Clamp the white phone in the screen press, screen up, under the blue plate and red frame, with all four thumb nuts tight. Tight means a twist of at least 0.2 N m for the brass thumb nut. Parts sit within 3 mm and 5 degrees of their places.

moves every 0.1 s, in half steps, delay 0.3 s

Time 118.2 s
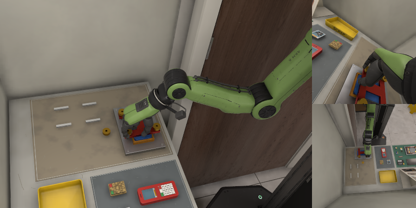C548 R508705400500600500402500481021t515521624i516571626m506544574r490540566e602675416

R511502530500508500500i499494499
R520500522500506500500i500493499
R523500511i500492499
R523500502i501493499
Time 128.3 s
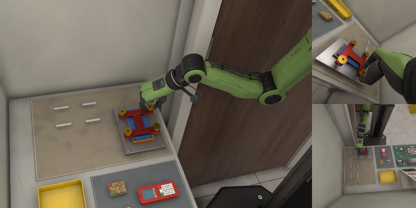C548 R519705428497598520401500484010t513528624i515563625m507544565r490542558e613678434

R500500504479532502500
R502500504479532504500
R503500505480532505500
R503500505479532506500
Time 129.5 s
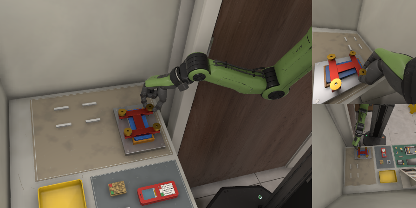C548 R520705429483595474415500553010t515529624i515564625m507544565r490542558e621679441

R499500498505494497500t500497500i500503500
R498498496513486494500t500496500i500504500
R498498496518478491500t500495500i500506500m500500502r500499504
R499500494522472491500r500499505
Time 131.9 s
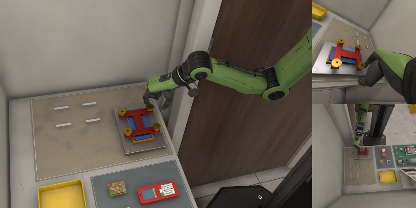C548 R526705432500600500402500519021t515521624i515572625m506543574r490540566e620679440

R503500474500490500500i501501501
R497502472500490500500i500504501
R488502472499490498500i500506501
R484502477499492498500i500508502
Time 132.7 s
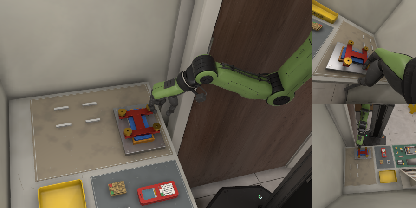C548 R528705424500600500400500510018t515522624i516567625m506544574r490540566e621680434

R488500521500508500500
R494500528500510500500
R503500534500512500500i498501499
R512500534500512500500
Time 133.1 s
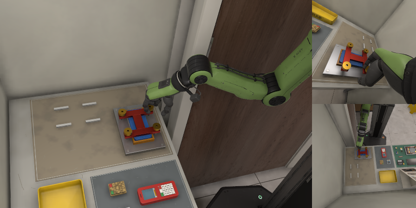C548 R524705424500600500401500511020t515522624i516571626m506544574r490540566e617679434

R521500525500508500500i499495499
R524500513500504500500i500493499
R524500504i501493499
R521500496i501493499
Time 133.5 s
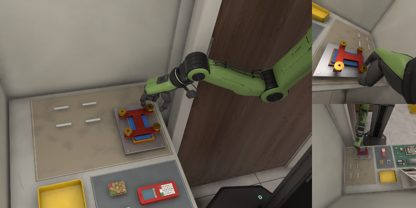C548 R524705430500600500402500519024t515521624i514577625m506544574r490540566e618679439

R518500487500496500500i501493500
R512500479500492500500
R505498473500488500500i501498500
R496500469500488500500i501500500
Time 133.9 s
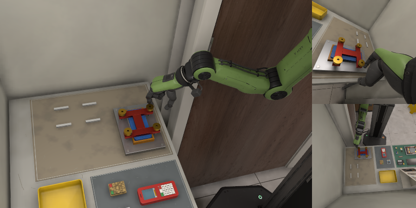C548 R528705431500600500402500520021t515521624i514573625m506543574r490540566e621679440

R488502470500490500500i501503501
R481502476500492500500i500505501
R479502484i500507501
R477502494i499508501
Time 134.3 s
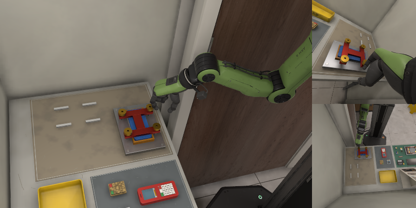C548 R530705427500600500401500513018t515521624i515566624m506543574r490540566e622680437

R480502505i500503500
R482498513500504500500i499501500
R488498521500508500500
R495498527500510500500
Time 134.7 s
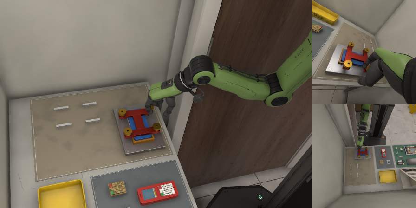C548 R525706424500600500400500510021t515522624i516572625m506544574r490540566e618680434

R504500531500512500500
R512500532500512500500
R520500526i499494499
R525500514502506499500i500493499
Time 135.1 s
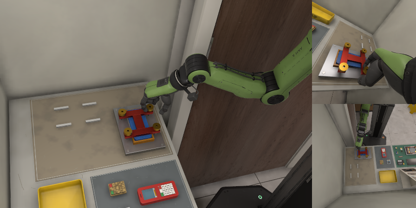C548 R523705426500600500401500514023t515522624i516576626m506544574r490540566e616679436

R524500504500502500500i500492499
R522500496
R518500487500494500500i501494500
R512500479500492500500
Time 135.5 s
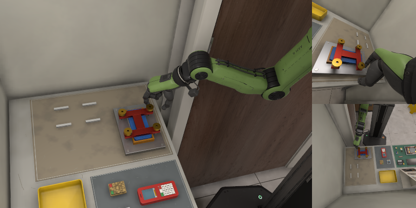C548 R526705431500600500402500520023t515521624i514576625m506544574r490540566e619679440

R502500472500490500500
R496500469500488500500i501500500
R488502470500490500500i501503501
R481502476499492498500i500506501
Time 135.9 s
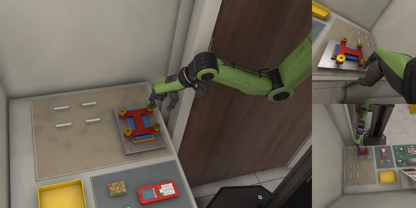C548 R530705430500600500401500517020t515521624i514569625m506543574r490540566e623679439

R478502487499494498500i500507501
R478500495500498500500i499507501
R480500505500502500500i499503500
R481500512500504500500i499503500
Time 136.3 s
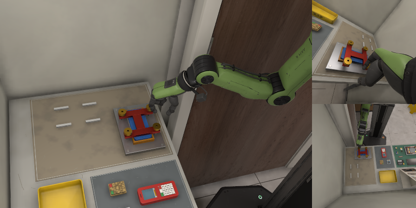C548 R528705424500600500401500510018t515522624i516567625m506543574r490540566e621680435

R488500521500508500500
R496500529500510500500
R503500534500512500500i498502500
R512500532500510500500i498497499
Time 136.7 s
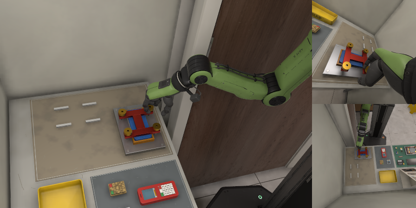C548 R524705424500600500401500511020t515522624i516571625m506544574r490540566e617679434

R519500524500508500500i499495499
R524500513i500493499
R524500504i501494500
R521500496i501493500
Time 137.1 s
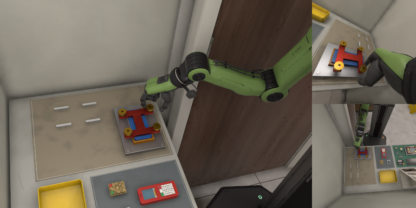C548 R523705430500600500402500518024t515522624i514579626m506544574r490540566e617679438

R516500488500496500500i501494500
R512500479500492500500
R504500471500488500500
R496500469500488500500i501499500
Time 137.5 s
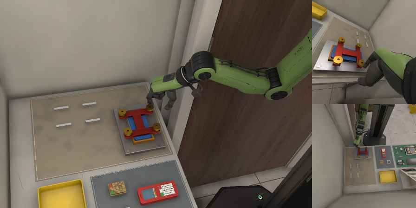C548 R528705431500600500402500520022t515521624i514573625m506543574r490540566e621679440

R487500469500490500500
R481502476500492500500i501504500
R477502485500494500500i500506501
R478500495i500505500
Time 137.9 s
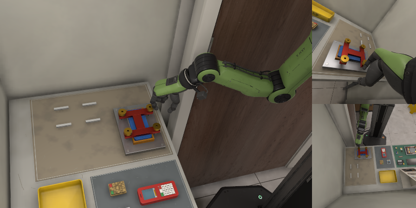C548 R529705426500600500401500513018t515521624i515566625m506543574r490540566e622680436

R480500505500502500500
R484500512500506500500i499503500
R490500521500508500500
R496500524500508500500
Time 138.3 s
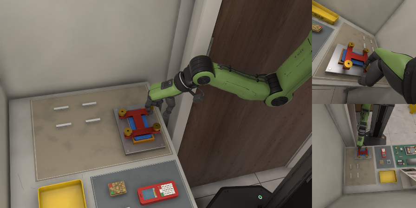C548 R526705424500600500400500509020t515522624i516570625m506544574r490540566e619680434

R500500522500506500500
Ri498497500
hold
Ri499494500
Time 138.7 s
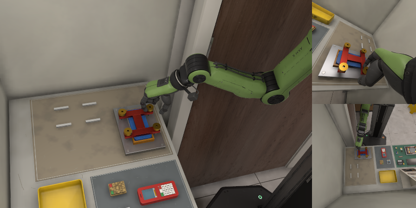C548 R523705426499600500401499514023t515522624i516576625m506544574r490540566e617679436

Ri500493500
R504502504499502498500i500492499
R508502512499504498500i500491499
R512500521501508497500i501490499
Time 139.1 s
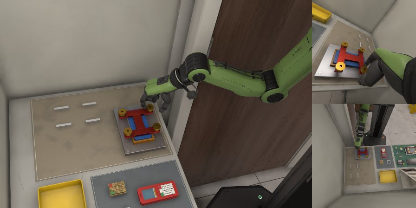C548 R523705428499600500401499515024t515521624i514578626m506544574r490540566e617679437

R520500522500508500500i501489499
R524500513500506500500
R526502503i501490498
R524500495500498500500i501491498
